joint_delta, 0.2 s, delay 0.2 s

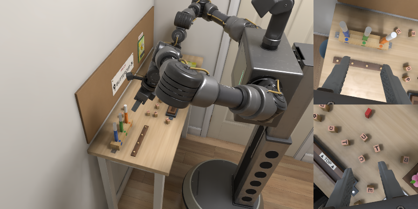R joints 98 46 -93 127 -70 -5 -59, 481 -202 154, 24 29 -93, 77 -63 0, 40. L joints 120 32 -110 119 -70 -3 -11, 545 199 233, 41 -5 -91, -13 -99 0, 50. Torso joints 745. Base. Camera 334 948 923, 12 -74 -66, -98 -19 3

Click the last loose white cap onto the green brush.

R500501500502500499501500 L497503503519495497515500 B500500500
